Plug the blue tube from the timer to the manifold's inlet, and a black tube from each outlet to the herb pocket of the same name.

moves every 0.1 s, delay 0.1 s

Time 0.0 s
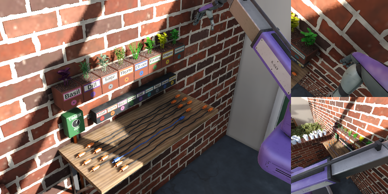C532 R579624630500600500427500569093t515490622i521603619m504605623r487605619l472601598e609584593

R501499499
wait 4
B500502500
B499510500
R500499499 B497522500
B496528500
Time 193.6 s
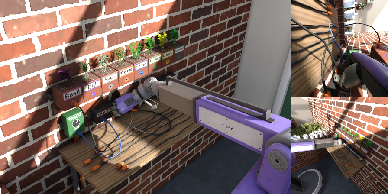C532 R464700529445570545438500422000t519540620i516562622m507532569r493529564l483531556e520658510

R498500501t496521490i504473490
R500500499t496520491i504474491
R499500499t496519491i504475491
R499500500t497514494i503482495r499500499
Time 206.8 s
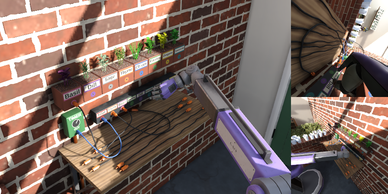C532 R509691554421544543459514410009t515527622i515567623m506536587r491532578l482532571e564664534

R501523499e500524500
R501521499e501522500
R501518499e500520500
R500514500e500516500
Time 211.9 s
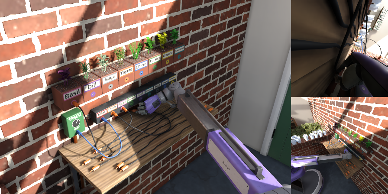C532 R491719564420543542460514409000t515540621i516562622m506533578r492529571l484531561e548691546

R522493479t503514495i502488497m501499496r500499496l500500498
R521491478t501509499m501499496r500500497l501500500
R521489478t502510498i501494498m500499498r500501498l500500502
R520489480t500495503i500499500m499503511r499503511l499502513
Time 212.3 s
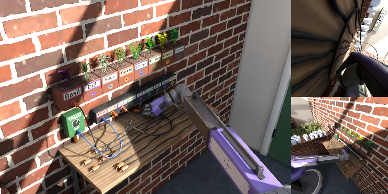C532 R499717556420543542460514410000t515545620i517555621m507534576r492528567l484531558e555689538

R513493487t500499502i500496499
Rt501503499i501492498m500502509r500502508l499501509
Rt502518492i503482493m500499501r500500498l501500500
R500499500t503526487i505476489m501498496l501499496
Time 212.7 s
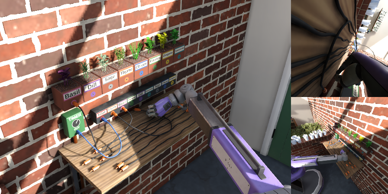C532 R503715552420543542460514409000t516541622i517552620m506536584r491531578l482532569e559687532

R501499499t501517493i502486495r500499496l502500496
Rt499505499i501500500m501499496r500499496l502499496
Rt499502499i499505501m500499496r500499496l501500497
Rm500499499r500500498l500500501
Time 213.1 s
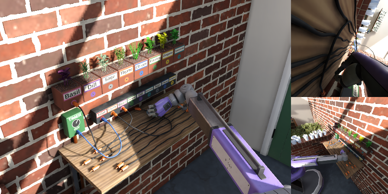C532 R503715552420543542460514409000t515540623i520550620m507535581r492530574l484531564e559687532

Rt500505498i499499499m500499501r500500501l499501504
Rt500507498i500496498m500499500r500500499l500500503
Rt500507498m500499499l500500501
R500499501m500499498
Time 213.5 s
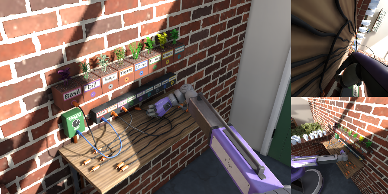C532 R503715552420543542460514409000t515541622i518552620m506535581r492530574l483531566e559687532

R500500508498500500500t500502498i500501500m500499500r500500499l500500501
R501501516496499499500t500494499i499508502m500500502r500501503l500501502
R501502523495499499500t499488500i498513503m500501503l500500504
R500503527494499499500m500501503r500501503l500500504
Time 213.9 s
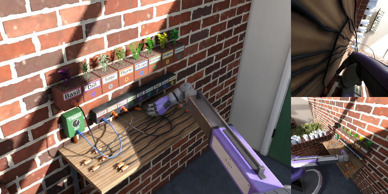C532 R503715556420545540461512409000t515539621i517557621m506535582r492531575l482531566e559687536

R497504527493499499500m500501504r500501502l500501504
R494505525493499499500t500497500r500500502l500501502
R491506518496499499500l500501502
R490506510t501500500i500499500
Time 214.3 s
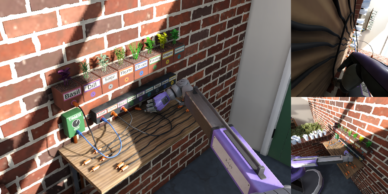C532 R502717566420549535462504407006t514530622i516566623m506536586r492532578l482532570e557688549

R490505505
R490504503
R493502502500500500500
hold
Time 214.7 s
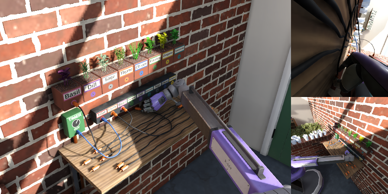C532 R498720568420550534463504407006t515530622i516565623m506536586r492531579l482532570e553690553

hold
R501499499t500502500i500498500
Rt500506500i500495499
hold
Rt500505500
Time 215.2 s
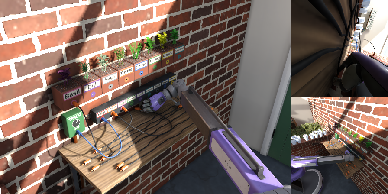C532 R497720568420550534463504407001t515533622i516562622m506536586r492531579l482532570e553691554

Rt500504500i500502501
Rt500504500
hold
Ri500498500
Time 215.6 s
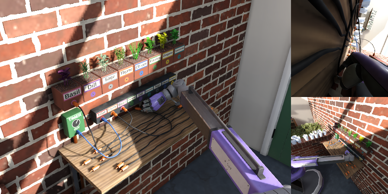C532 R497720568420550534463504407000t515538622i516562622m506536586r492531579l482532570e553691554

Ri501496499
Ri501495499
hold
Ri499504501
hold
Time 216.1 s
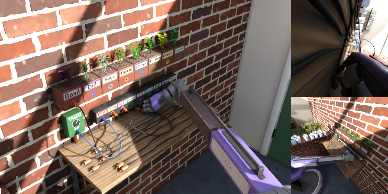C532 R497720568420550534463504407000t515538622i517558621m506536586r492531579l482532570e553691554

Ri500501500
Ri501496499
Ri501497499
Ri499503501
Ri499505501
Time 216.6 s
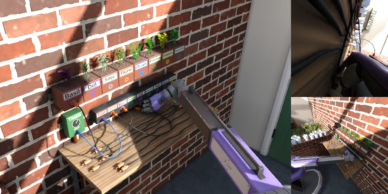C532 R497720568420550534463504407000t515538622i517559621m506536586r492531579l482532570e553691554

Ri499505501
Ri499500500
Ri501496499
hold
hold
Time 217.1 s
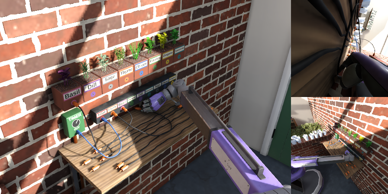C532 R497720568420550534463504407000t515538622i516561622m506536586r492531579l482532570e553691554

Ri499504501
Ri499505501
Ri499504501
Ri500499500
Ri501496499
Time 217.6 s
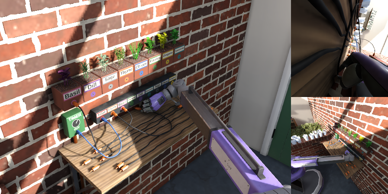C532 R497720568420550534463504407000t515538622i516564623m506536586r492531579l482532570e553691554

Ri501495499
hold
Ri499503501
hold
hold
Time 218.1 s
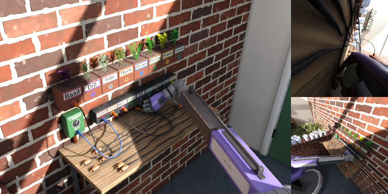C532 R497720568420550534463504407000t515538622i516561622m506536586r492531579l482532570e553691554

Ri500498500
Ri501496499
Ri501495499
hold
Ri499504501
hold
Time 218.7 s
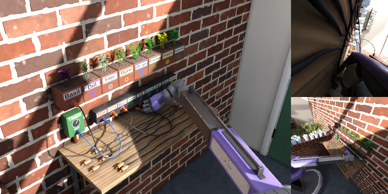C532 R497720568420550534463504407000t515538622i516559621m506536586r492531579l482532570e553691554

hold
Ri501498500
Ri501496499
Ri501495499
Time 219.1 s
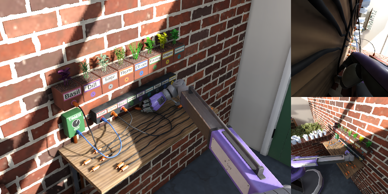C532 R497720568420550534463504407000t515538622i516562622m506536586r492531579l482532570e553691554

hold
Ri499504501
hold
Ri499503501
Ri500497500
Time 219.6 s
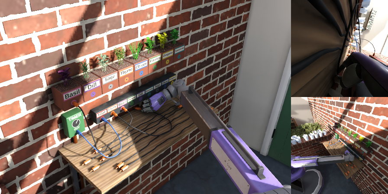C532 R497720568420550534463504407000t515538622i516560622m506536586r492531579l482532570e553691554

hold
Ri501495499
Rt500510496i501492498r500500499
Rt503523489i504479492m500498496r500499496l501500497
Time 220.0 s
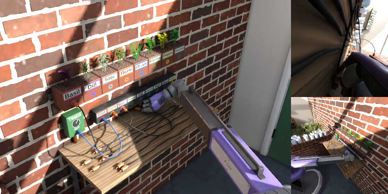C532 R497720568420550534463504407000t515538622i516558621m506536586r492531579l482532570e553691554

Rt502520491i503484494l502499496
Rt501514495i502490497m500498496r500499496
Rt501513495m500498496r500499496l502499496
Rm501498496r500499496l501499496
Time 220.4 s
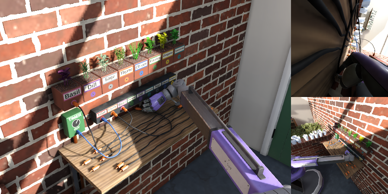C532 R497720568420550534463504407000t516541622i517556621m506535584r492530575l483531566e553691554

Rt500512495m501498496r500499496
Rt500510497i501493498m501498496r500499496l501499496
Rt500508498i500496499m500499496r500499496l501500497
Rt500507498i500497499m500499496r500499496l500501499
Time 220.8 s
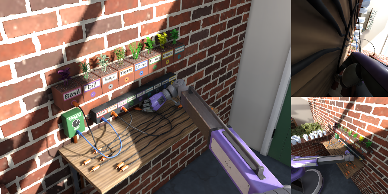C532 R497720568420550534463504407000t516541622i517556621m507535582r492529571l484530562e553691554

Rt500506498m500499496r500500497
Rm500499496r499501499l500501502
R503499498500500499500l500501503
R508499495499500498500t500505499i500497500m500499499r500501501
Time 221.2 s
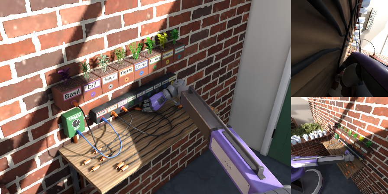C532 R497720568420550534463504407000t516541622i517557621m506535579r492529569l483531561e553691554

R514498492498500496500t500504499i500498500m500499501r500500501l500500504
R519497490498500495500m500500502r500500502
R521497491498500494500t500504499i500498500m500500502r500500502l500500504
R523498493498500495500m500500503
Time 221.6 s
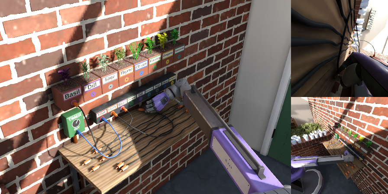C532 R503720566423555533463504407000t515541622i516557621m506535580r492530572l483531564e555689552

R524499495498500496500t500503499r500501501l500501503
R525499497i500498500m500500503r500501501
R523499497
R520499498l500501502
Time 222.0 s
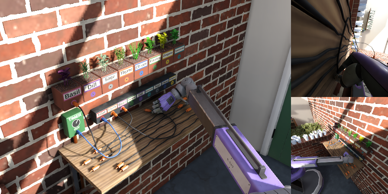C532 R512720564426559532463503407000t515541622i516558621m506535581r492531574l482531567e562687550

R514499499t500502499i500499500r499500501
R507499499t500497500i500503501m500501503r499500502
Rt500491500i499507501l500501502
Rt500490499i499507501r500500502
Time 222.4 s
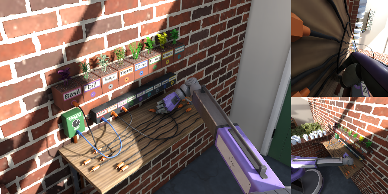C532 R517720564426559532463503407000t515539622i516559622m506535582r491531576l482532568e567687550

Rm500501503
Rm500501503
Rt500498500m500501503l500500501
hold
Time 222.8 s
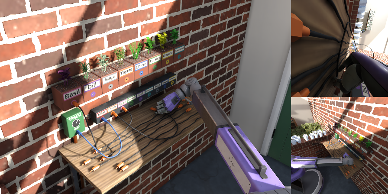C532 R517720564426559532463503407005t515530621i515565623m506536586r491531578l482533569e567687550

hold
hold
Rl501500501
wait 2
R502499505500503501500t500497500i500503500
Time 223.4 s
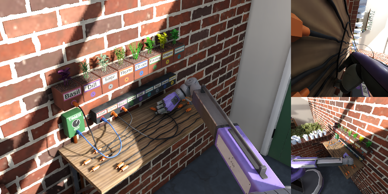C532 R517720564426559532463503407006t515529622i515565623m506536587r491531578l482532570e567687550

R503498509501505501500
R499499511501507501500
R492499508501506501500
R488500507500504501500
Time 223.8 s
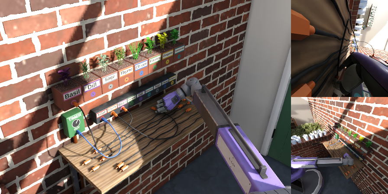C532 R516720567427558537457504410010t515527622i515568623m506537587r491531578l482532570e568687550

R488499506
R492499504
R496499501
hold
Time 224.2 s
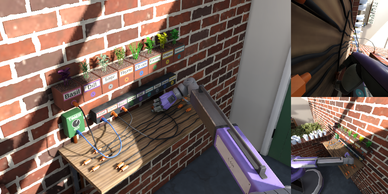C532 R513720569428558539455503411011t515527622i515568623m506537587r491531578l482532570e565687551

hold
R501499501t500501500i499499500
R502500502t500502500i500497499
R502500502t500505500i500494499
Ri500496499
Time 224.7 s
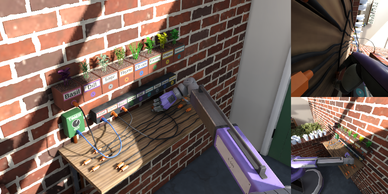C532 R513720570428557539455503411009t515528622i515566623m506537587r491531578l482532570e565688552

Rt500504500i500500501
Rt500504500
Rt500504500
Rt500504500i500498500
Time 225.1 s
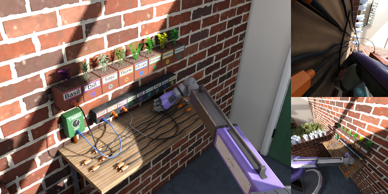C532 R513720570428557539455503411003t515532622i515565623m506537587r491531578l482532570e565688552

Rt500504500i500496499
Rt500504500
Rt501503499
Rt502509496i502490498m500499497r500499497l501499498
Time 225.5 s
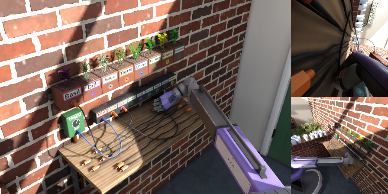C532 R513720570428557539455503411000t514535622i516563622m506537587r491531578l482532570e565688552

Rt503516493i503484496m500498496r500499496l501499496
Rt502517492i503482495m500498496r500499496l502499496
Rt501514494i502485496m501498496r500499496l502499496
Rt501515494i502483495m501498496r500499496l502500496
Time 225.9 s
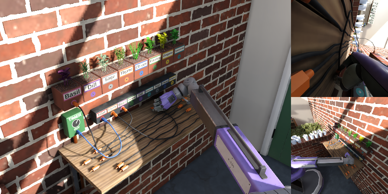C532 R513720570428557539455503411000t515537621i516562622m506535583r491530575l483531566e565688552

R501497500t501509497i501489498m500499496r500499496l501499496
R501494499t501507498i501492499m500499496r500499496l501499496
R503490497m500499496r500499496l500499496
R505489494m500499496r500499496
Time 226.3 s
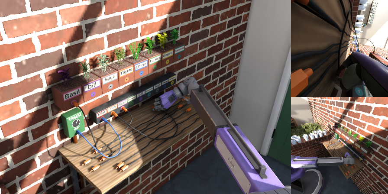C532 R513719570428558539455503411000t515535622i516562622m507533578r492529571l484530561e565687552

R504491495t502509497m500499496r500499496
Ri501494499m500499496r500499496l500501499
R501498499
Rm500500497r500500497l500501499
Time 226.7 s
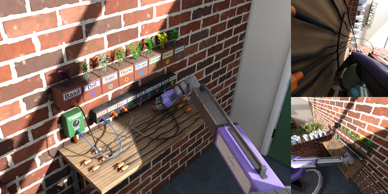C532 R514716569428557539455503411000t515535622i516561622m507532573r492528567l483530558e566685551

hold
hold
R502491497t501514494i501489497m500500499r500501498
R505482493t502516493i502487496m500500499
R508477485t502518493i503484495r500501498
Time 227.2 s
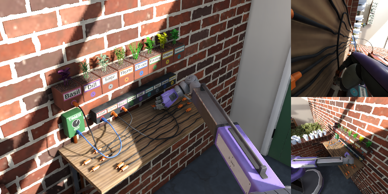C532 R514716569428557539455503411000t515535622i516561622m507532571r492528566l483531557e566684550

R510478478m500500499r500501498
R510483476
R509488479
R505494488
